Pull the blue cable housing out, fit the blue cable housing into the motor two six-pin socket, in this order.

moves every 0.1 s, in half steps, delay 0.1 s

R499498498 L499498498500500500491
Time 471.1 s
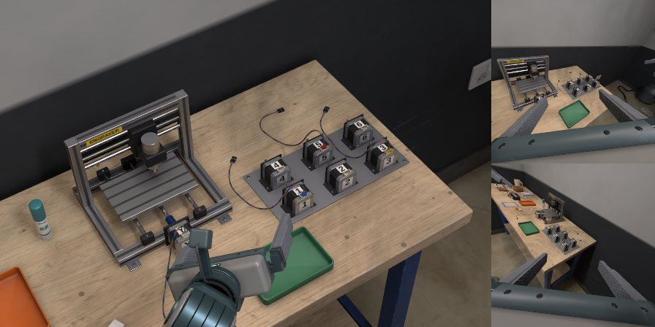C550 R627753500420552531528487595128e709779427 L491752427518547587594467498128e443788333

L499502514500498502500
L499510539499494504479
L506520571501488506500
L514532596500482510486
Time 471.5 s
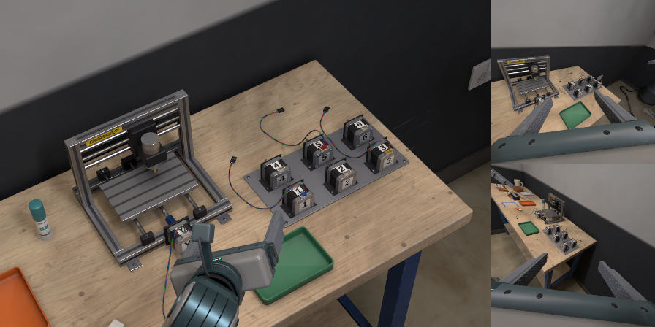C550 R627753500420552531528488595128e709779427 L491753433515547587595469501105e445789339

L528540607499478512500
L540546608497478514485
L552552601497476514500
L562554591496474516486e581514600
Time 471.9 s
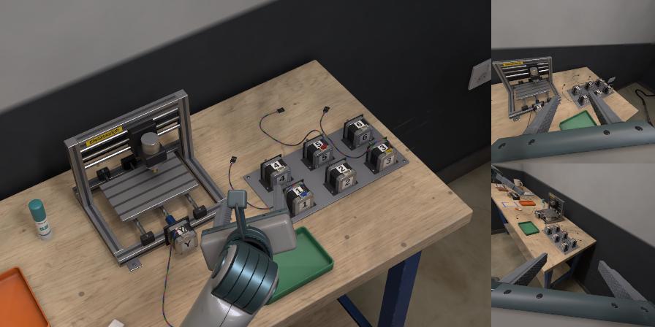C550 R627753500420552530528488595128e709778427 L497761452500550587596476514076e456792357

L566554576495476513500e561496587
L562550558495478513500e532468573
R499496496 L557546547495480511500e486418567
L552550539495480511485e466374572
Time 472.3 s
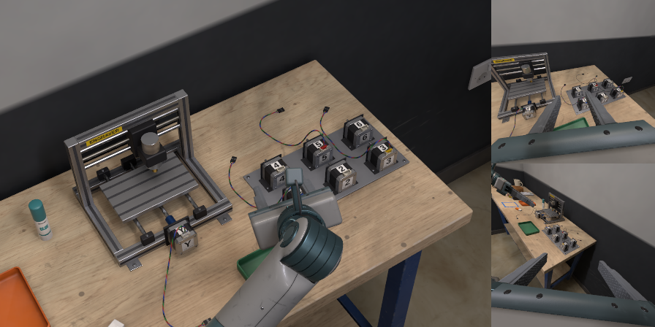C550 R627753500420552530528488595128e709778427 L508771465484552584595485528062e463788371

L548556538493476511500e478354585
L546566540489474512500e514374594
L543570545489474512500e550410592
L534572545487474511500e569446582
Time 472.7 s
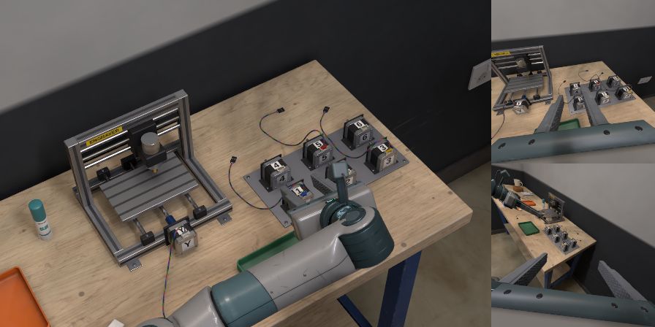C550 R627753500420552531528488595128e709778427 L516780471469553579591492541047e461770382

L523566542490478508500e563466562
L512558538492484506500e548472547
L504544528495492503500e526476527
L497532520e511480515
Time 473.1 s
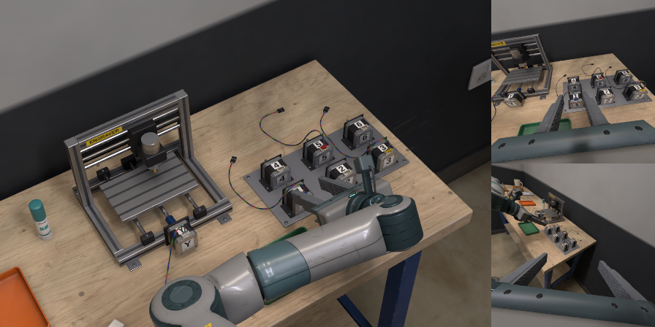C550 R627753500420552530528488595128e709778427 L520792479456555571585500552047e472762394

L495518511e502484507
L497510505e499480506
hold
hold
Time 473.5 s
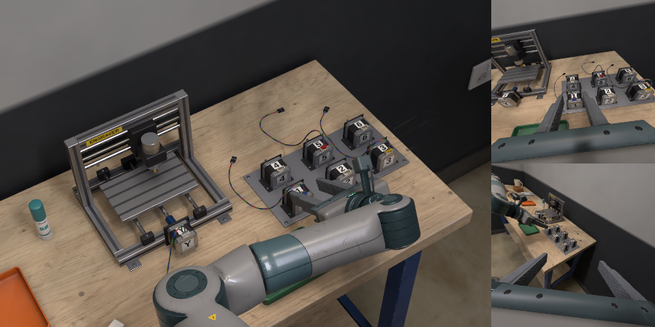C550 R627753500420552530528488595128e709778427 L519796482456556570585500553047e473757396

L500498498
L500498498500500500483
hold
hold
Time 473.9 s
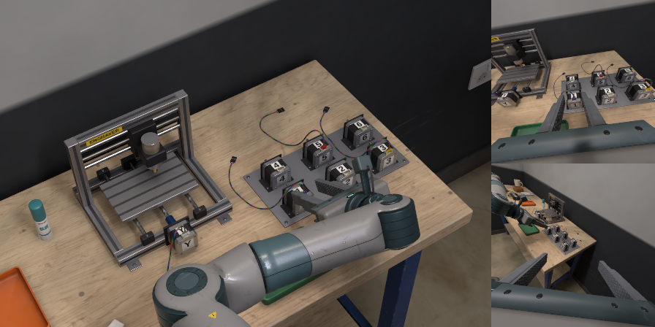C550 R627753500420552530528488595128e709778427 L519796482456556570585500553030e473757396

L499498498
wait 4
L499496496
hold
L499494496
hold
hold
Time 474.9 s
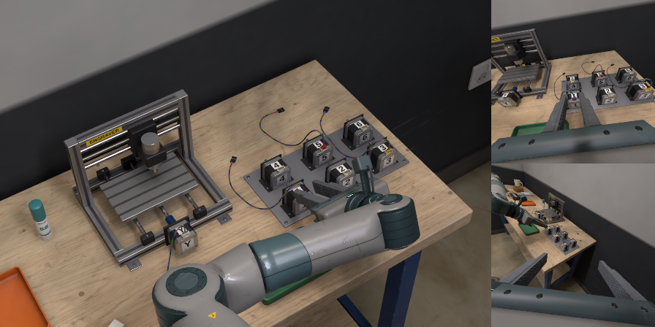C550 R627753500420552530528488595128e709778427 L519796482456556570585500553030e473757396

hold
L497504505e500494502
L493510511e499486504
L490512516e501480506
L490510514e499478506
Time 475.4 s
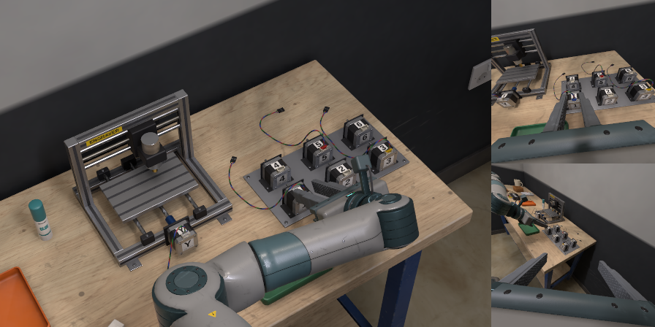C550 R627753500420552530528488595128e709778427 L518797483456556570585500553030e473755397

L494506509e499478506
L495502505e501478506
Le499482504
hold
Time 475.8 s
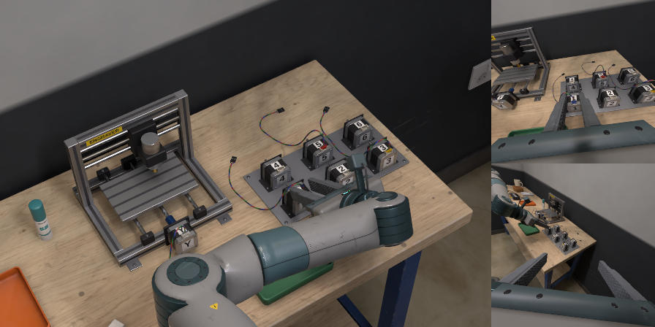C550 R627753500420552530528488595128e709778427 L517798485456556570585500553030e472751398

hold
L499498498500500500490
hold
hold
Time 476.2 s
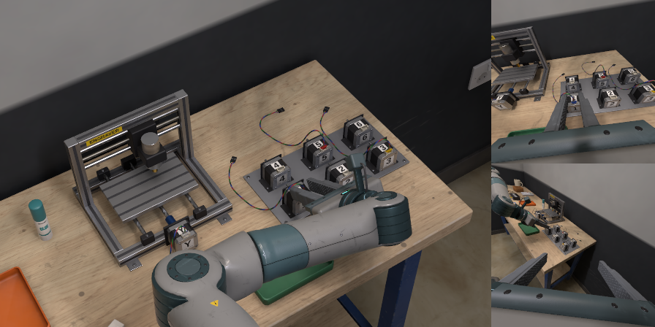C550 R627753500420552530528488595128e709778427 L517798485456556570585500553020e472751398

hold
hold
hold
L500498498500500500494
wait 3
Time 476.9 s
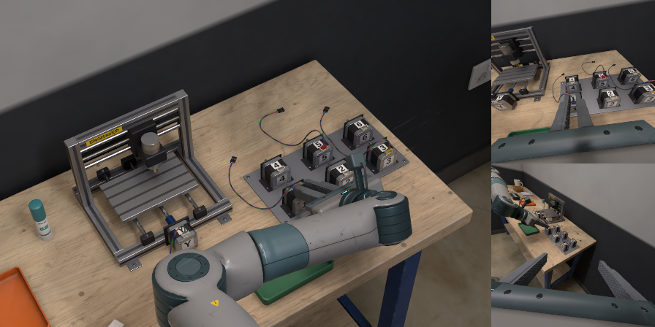C550 R627753500420552530528488595128e709778427 L517798486456556570585500553014e472751398

hold
L499500496e501492502
L499502496e501484504
Le502478507
L499502498
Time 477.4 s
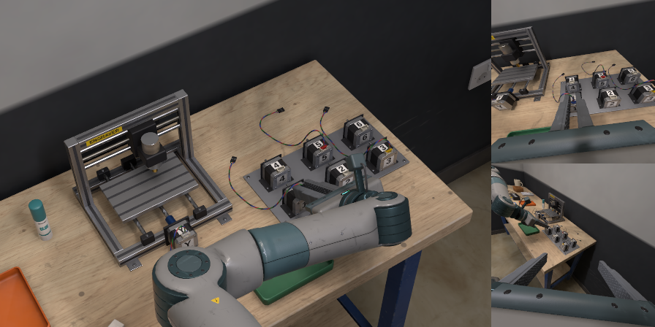C550 R627753500420552530528488595128e709778427 L517799485456556570585500553014e472748399

hold
hold
hold
L499500498500500500493
L499500498500500500493
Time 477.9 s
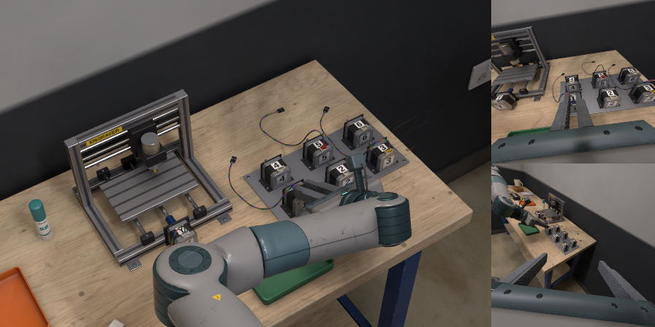C550 R627753500420552530528488595128e709778427 L517799485456556571585500553013e472747399

L499500498500500500493
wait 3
L500494498e501482504
L500486498e502470507
L500478498e504460509
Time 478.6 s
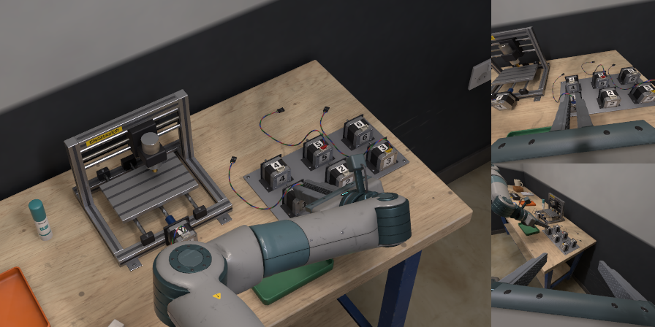C550 R627753500420552530528488595128e709778427 L517799485456556570585500553013e473747399

L501470496e501460506
L501464496e499468504
L500472498e503476505
L507482504
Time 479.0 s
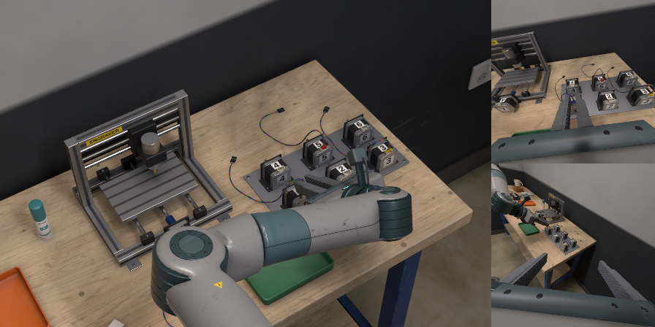C550 R627753500420552531528488595128e709778427 L518794485456556571585500553013e473739400

L518486511
L536488521
L553490529
L565494536
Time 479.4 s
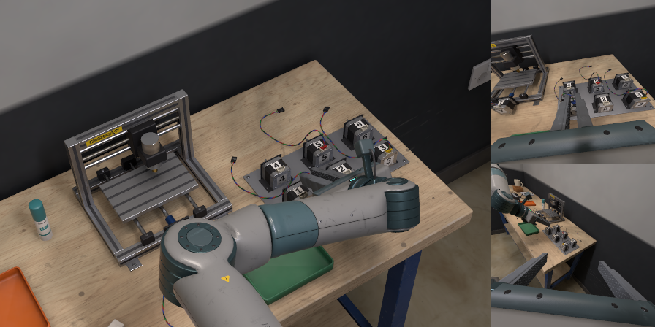C550 R627753500420552530528488595128e709778427 L523792489456556570585500553013e478738403

L571500540
L569506539
L560510535
L545514525
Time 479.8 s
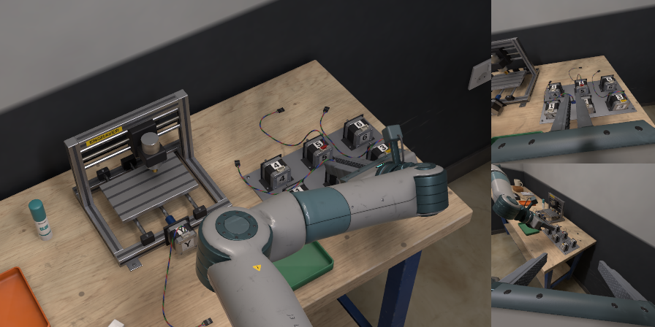C550 R627753500420552530528488595128e709778427 L535793496456556570585501553013e491740409

L529516515
L515514506
L506510501
L500506498
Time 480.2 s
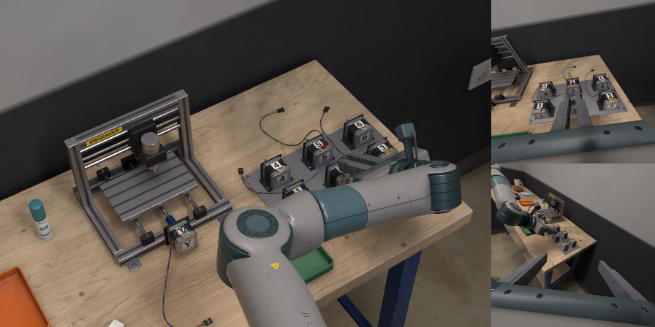C550 R627753500420552530528488595128e709778427 L538796499456556570585500553013e495742410

L500504498
hold
hold
hold
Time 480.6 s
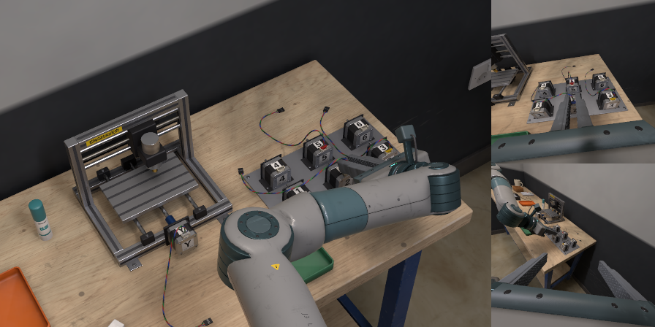C550 R627753500420552530528488595128e709778427 L539797499456556570585500553013e495743410

L499500496
L499502496
L499504496
L499504498
L499506498
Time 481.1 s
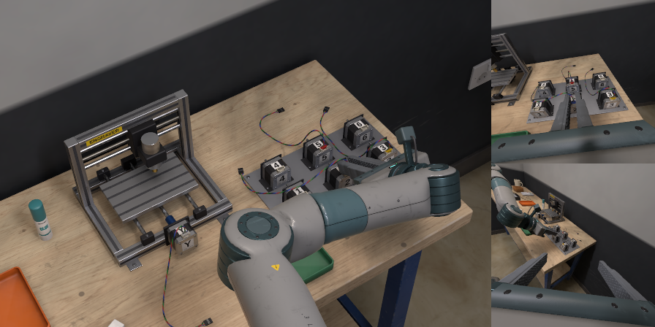C550 R627753500420552530528488595128e709778427 L539797499456556571585500553013e495744410

L499506498
L499506498
hold
hold
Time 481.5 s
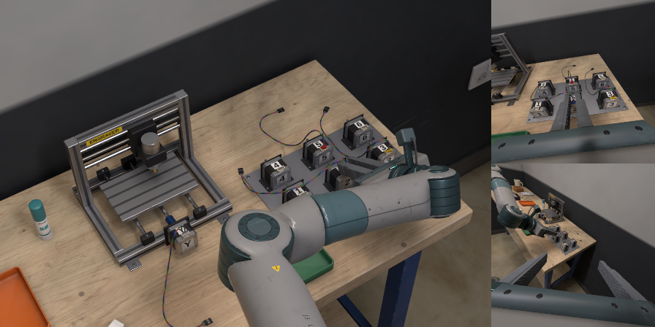C550 R627753500420552530528488595128e709778427 L539798499456555571585500553013e495744410

L499508498
L499512498e504500501
L499514498
L499514498
L499514498
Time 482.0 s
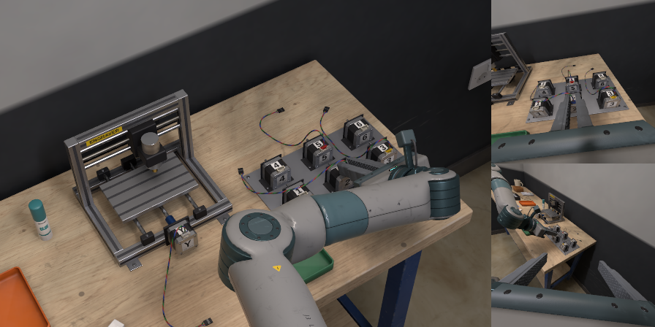C550 R627753500420552531528488595128e709778427 L539799499456555571585500553013e495744410

hold
L499506498
L499502498497500497500
L499498498
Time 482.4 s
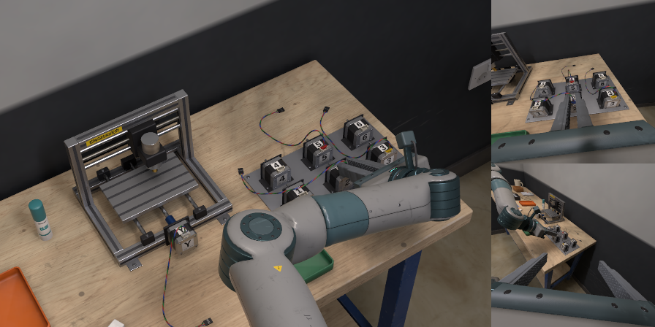C550 R627753500420552530528488595128e709778427 L539799499456555571585500553013e495744410

L499494498
hold
hold
L500494498500500500515
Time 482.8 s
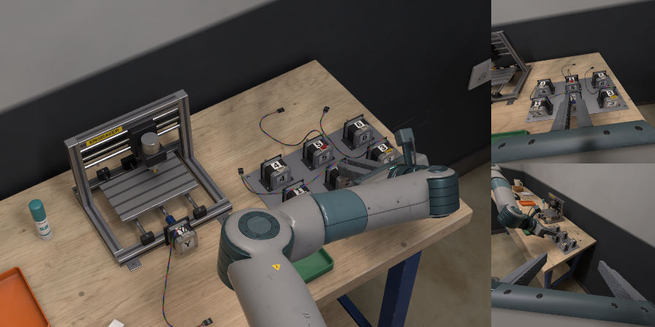C550 R627753500420552530528488595128e709778427 L539799499457556570585500553013e495743410

L500494498502500500505
hold
hold
hold
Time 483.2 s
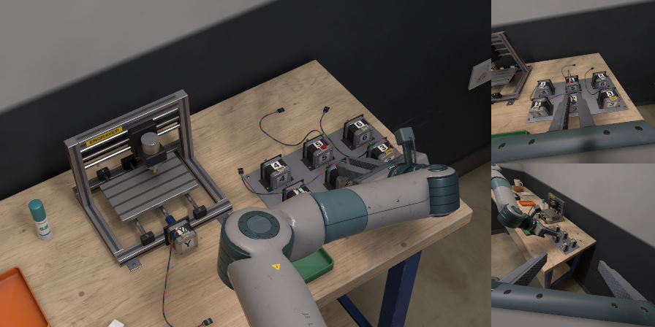C550 R627753500420552530528488595128e709778427 L539798499456556570585500553018e495743410

L499496496
L499492496
hold
hold
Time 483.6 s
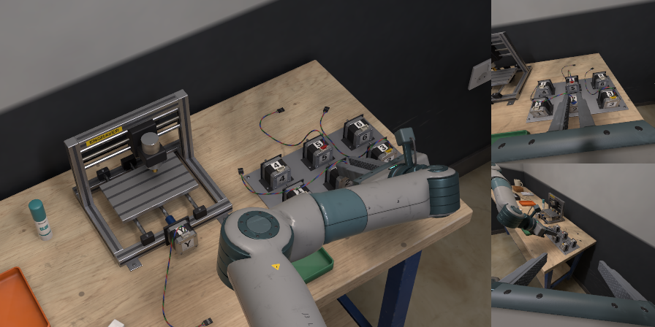C550 R627753500420552530528488595128e709778427 L539798498456556571585500553018e495743410

hold
L499498498500500500492
hold
hold
hold
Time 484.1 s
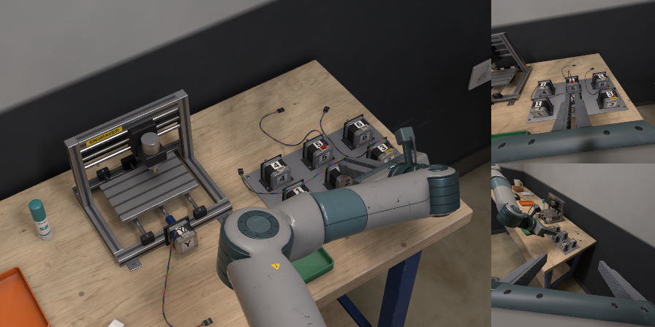C550 R627753500420552530528488595128e709778427 L538798499456556571585500553009e495743410

hold
L500502498
L500506498
L501508496
L499508496
L499510496
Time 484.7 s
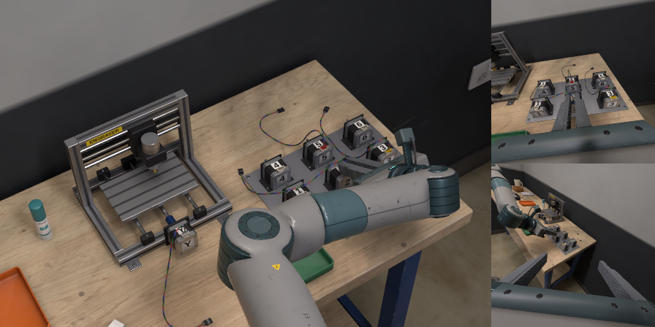C550 R627753500420552530528488595128e709778427 L539798499456556571585500553009e495743410

L499512498
hold
hold
L499500498
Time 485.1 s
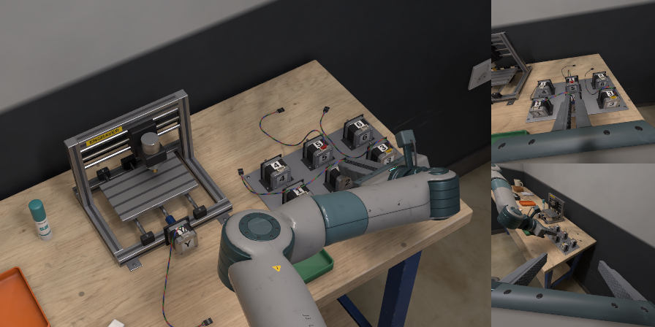C550 R627753500420552530528488595128e709778427 L539798499456555571585500553009e495744410

L501490494496500499516
L506482485
L515474471498500500519e505472505
L526462453e508452508
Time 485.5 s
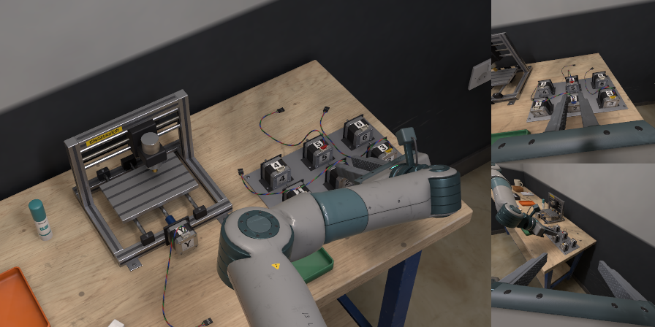C550 R627753500420552530528488595128e709778427 L540796497456556570585500553034e495742410

L532452444500500500518e512434509
L535442440e514434510
L532438444500500500518e517432508
L526444451e516442504
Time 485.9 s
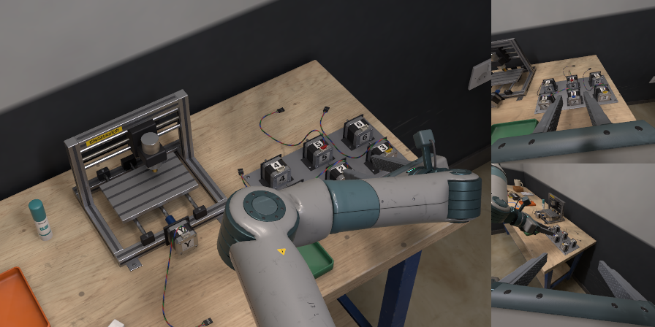C550 R627753500420552530528488595128e709779427 L546788487457556571585500552070e497731412

L519448463e519442505
L512470476e514462503
hold
hold
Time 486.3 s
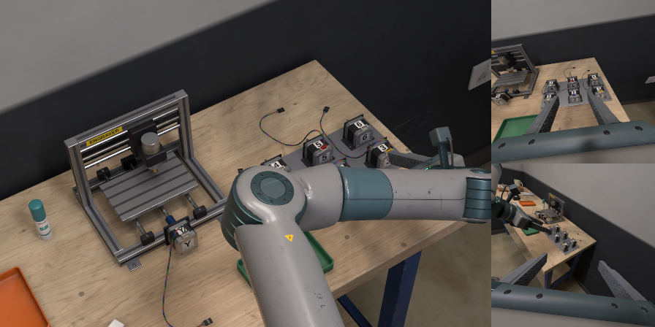C550 R627753500420552530528488595128e709778427 L548781483457556571585500552070e498722412

L499500496
hold
hold
hold
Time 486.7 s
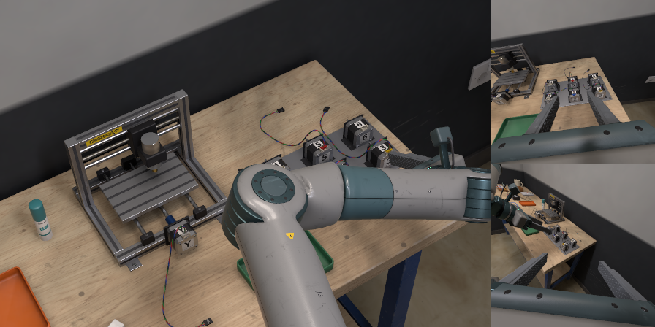C550 R627753500420552530528488595128e708778427 L548781483457556571585500552070e498722412

hold
hold
hold
hold
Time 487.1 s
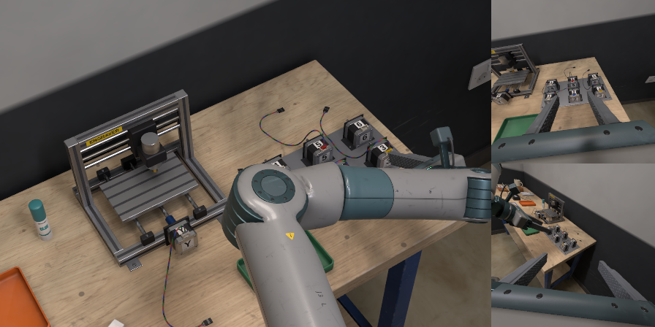C550 R627753500420552530528488595128e709778427 L548781483457556571585500552070e498722412

done
